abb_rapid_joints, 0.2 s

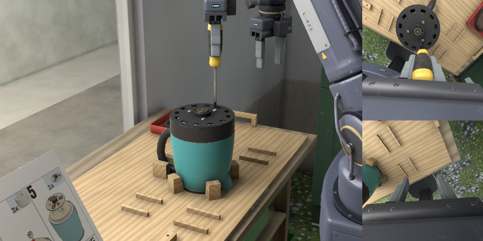R joints -41 23 -58 102 1 60 11, 427 -290 254, 0 1 -100, -42 -91 -1, 56. L joints -38 40 -2 68 -14 84 66, 468 -40 343, -1 -1 -100, 44 -90 0, 29. Torso joints 579. Base. Camera -36 1041 652, 45 -81 -38, -88 -48 -2
T_ROB_R: MoveAbsJ [-41.2,23.4,-58.1,101.6,0.6,60.5,11.0], vmax, fine, tool0;
T_ROB_R: g_MoveTo 56.2;
T_ROB_L: MoveAbsJ [-38.2,40.2,-1.5,68.1,-14.1,84.4,65.9], vmax, fine, tool0;
T_ROB_L: g_MoveTo 28.8;
Set_torso [579.2];
Set_base [0.0,0.0,0.0];

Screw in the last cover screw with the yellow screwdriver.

T_ROB_L: MoveAbsJ [-41.8,40.4,-7.9,68.3,-10.2,83.3,92.3], vmax, fine, tool0;
T_ROB_L: g_MoveTo 0.2;
